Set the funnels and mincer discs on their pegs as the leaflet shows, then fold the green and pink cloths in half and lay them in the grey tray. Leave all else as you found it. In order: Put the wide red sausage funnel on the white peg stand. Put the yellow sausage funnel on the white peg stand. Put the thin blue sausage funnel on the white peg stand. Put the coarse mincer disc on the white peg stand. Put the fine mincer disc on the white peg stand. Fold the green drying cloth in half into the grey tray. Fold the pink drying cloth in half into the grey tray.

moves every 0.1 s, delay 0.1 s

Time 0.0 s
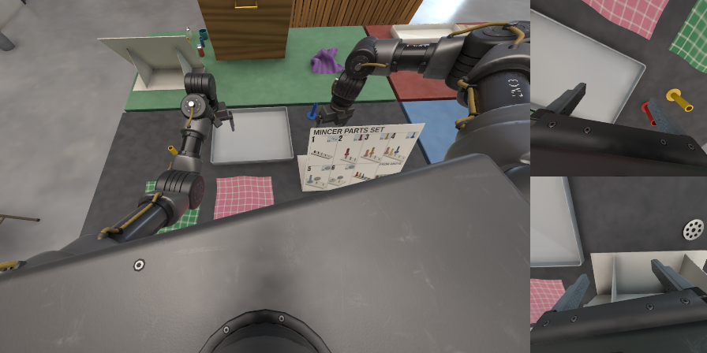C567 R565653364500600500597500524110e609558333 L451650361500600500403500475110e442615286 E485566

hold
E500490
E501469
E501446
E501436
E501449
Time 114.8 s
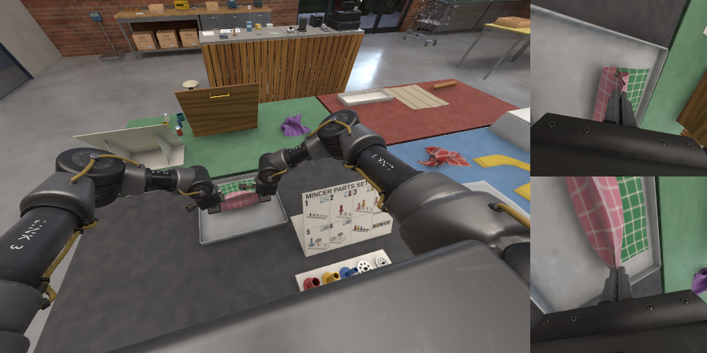C551 R495678365489588545482453587003e550574340 L445678353488589545481454587002e408574306 E486550

R508530471492500498500 L509530470492500498500
R508530470492500498500 L508529471492500498500
R507527470492500498500 L507527471493500498500
R507521472 L507521472495500498500
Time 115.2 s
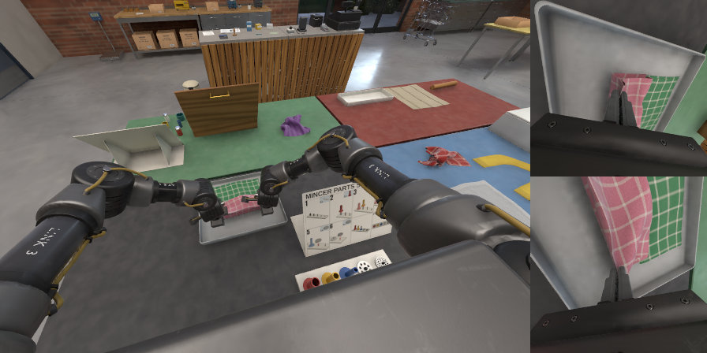C551 R497690354491593535481464591003e551583337 L448690341491593535480464591002e409582304 E486550

R507515474497500499500 L507515473497500499500
R506510478 L506509478
R505505483e500504499 L506506483499500500500e495513493
R503503489 L503503490
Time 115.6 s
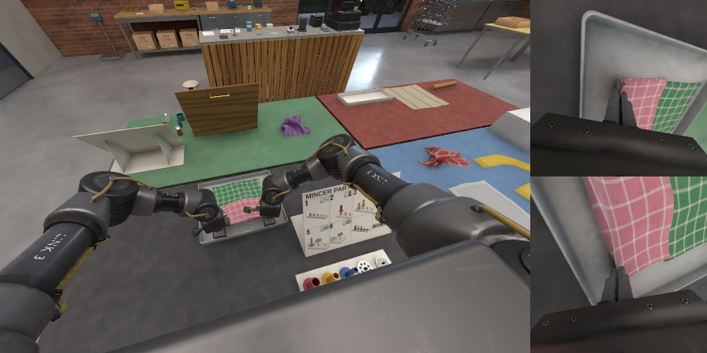C551 R500696344492595532480467592003e552589335 L450696332492595532480467592002e409588302 E486550

hold
hold
hold
hold
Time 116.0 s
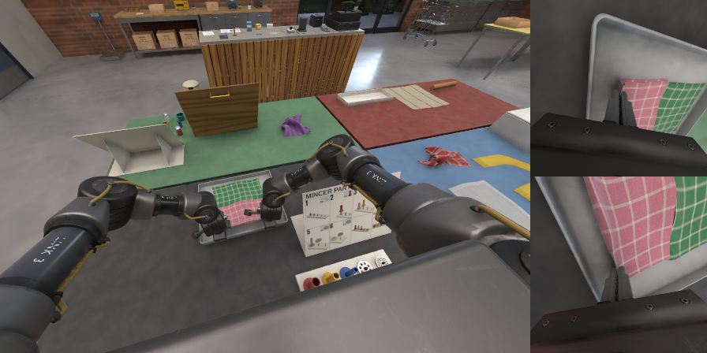C551 R500696342492595532480467592003e552589335 L451696330492595531480468592002e408590300 E486550

hold
R500500500500500500515 L500500500500500500515
hold
hold
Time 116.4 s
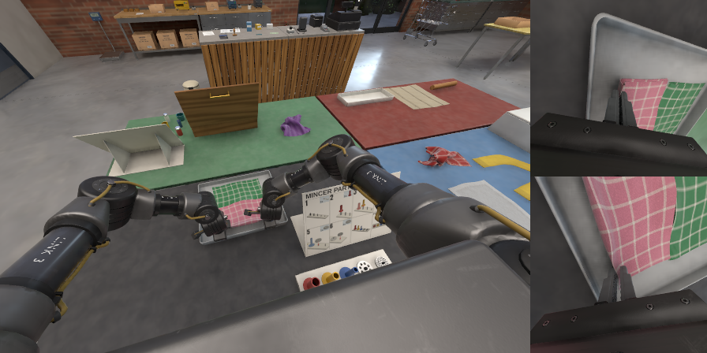C551 R500696342492595532480467592015e552589335 L451696330492595531480468592002e408590300 E486550

hold
hold
hold
hold
hold
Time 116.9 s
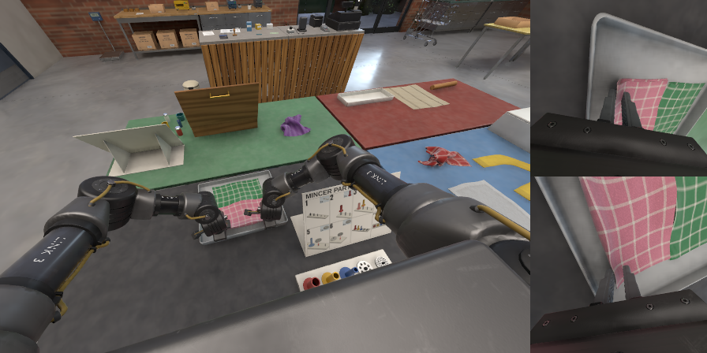C551 R500696342492595532480467592018e552589335 L451696330492595531480468592018e408590300 E486550

R500496499 L500497499
R501489496 L501490497
R503477491499500500500 L500479492
R505464486498500500500 L499468485
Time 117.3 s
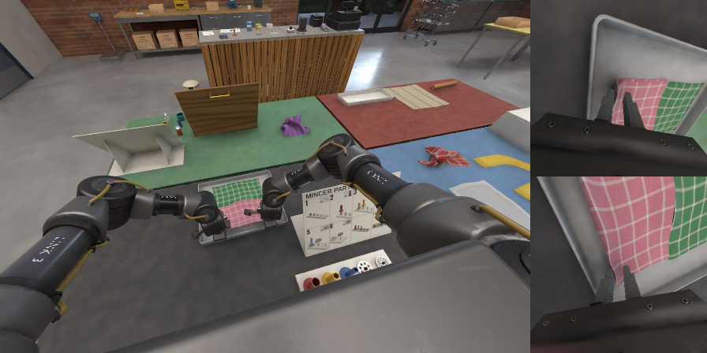C551 R500695342492595531480468592018e552588335 L451695329492595531480468592017e408589300 E486550

R509455479494500498500e507469511 L492463477497500499500
R514454472488500496500e506464511 L482466469493500498500
R518457469483500495500e511464510 L473471464490500497500
R518460469482500495500 L469475461489500497500
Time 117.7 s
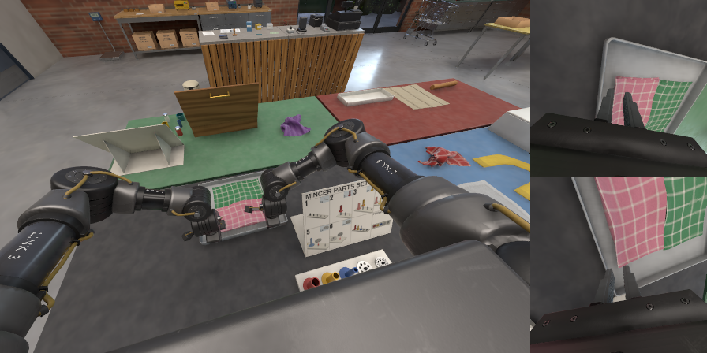C551 R503679334494597524479476595018e555578339 L448682321493596528480472594017e400582301 E486550

R516465472484500495500 L468476460489500497500
R512474479488500496500 L469477460489500498500e462477484
R508485487492500498500 L469477461489500498500e464477482
R503493494496500499500 L470477462489500498500e464477480
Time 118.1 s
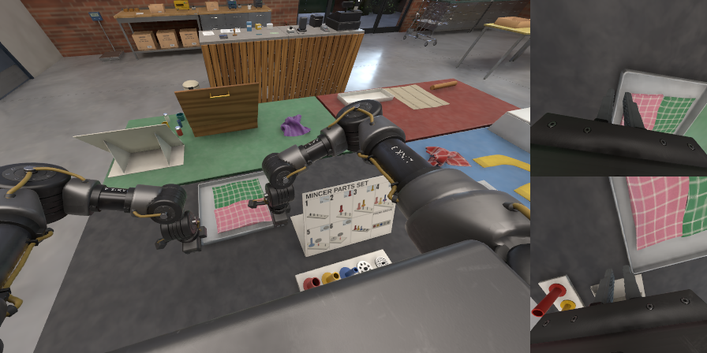C551 R510665323499600503479496598018e560567341 L436672306497599514479486597017e385573295 E486550

L475481468490500498500e470482481
R499500500 L482487477493500498500
L489493487496500499500
hold
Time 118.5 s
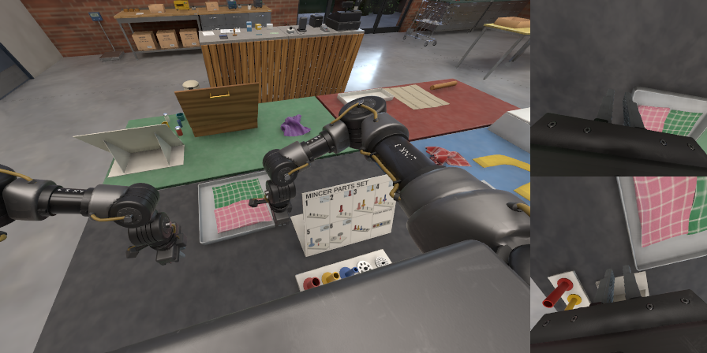C551 R511663322500600500479500598018e561566342 L426664294500600502479498598017e373566288 E486550

R501500500
L501500499499500500500
L500500499
hold
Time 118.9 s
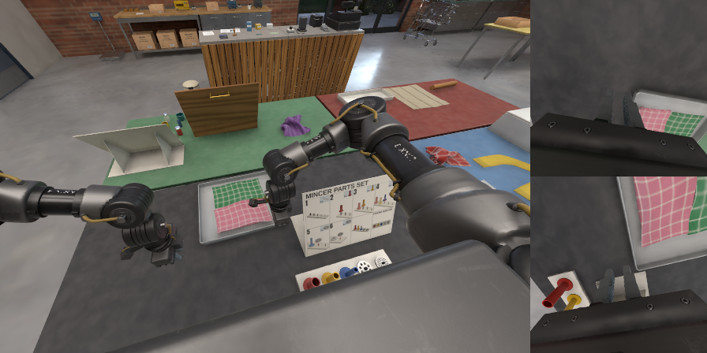C551 R510663322500600500479500598018e560566341 L424663292500600500479500598017e371565287 E486550

hold
hold
hold
hold
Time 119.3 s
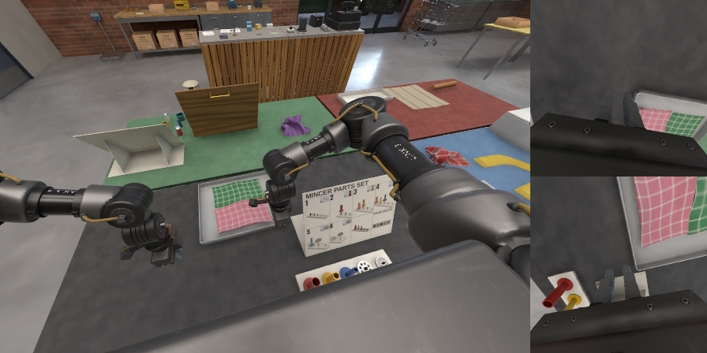C551 R511663322500600500479500598018e561566342 L424663292500600500479500598017e371565287 E486550

hold
hold
hold
hold
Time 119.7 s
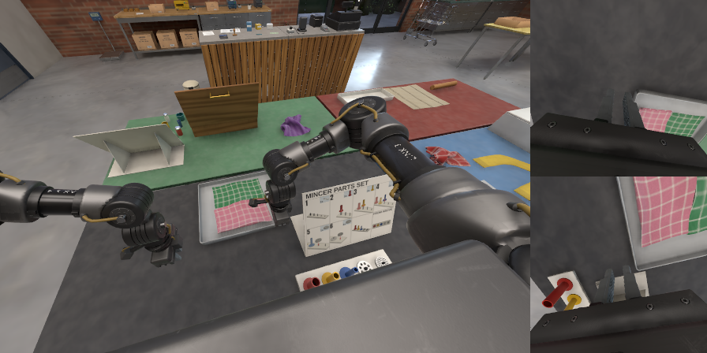C551 R511663322500600500479500598018e560566342 L424663292500600500479500598017e371565287 E486550

hold
hold
hold
hold
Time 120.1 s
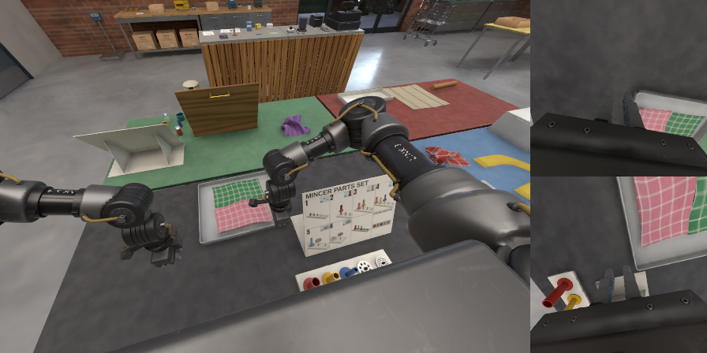C551 R511663322500600500479500598018e560566341 L424663292500600500479500598017e371565287 E486550

done
